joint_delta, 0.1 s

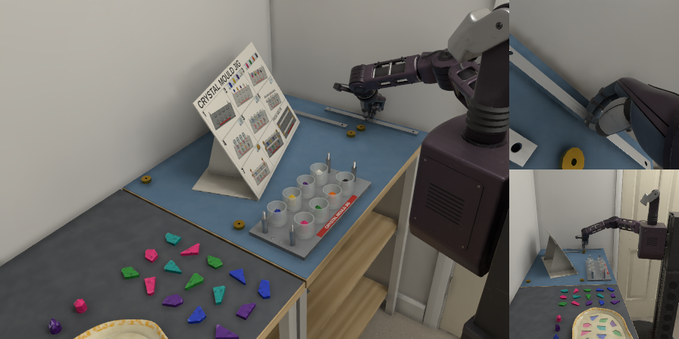R joints 95 39 -120 63 67 -75 106, 610 -375 19, 1 -2 -100, 29 -96 2, 6, tips 13 34 103, 19 52 104, 5 54 105, -8 35 49, -18 34 44. Torso joints 613. Base. Camera -277 675 759, 68 -46 -57, -59 -80 -6

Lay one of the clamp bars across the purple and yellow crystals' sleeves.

R500501501514499494511494t501513495i500497499m500491497r499501499l500501499 B500500500
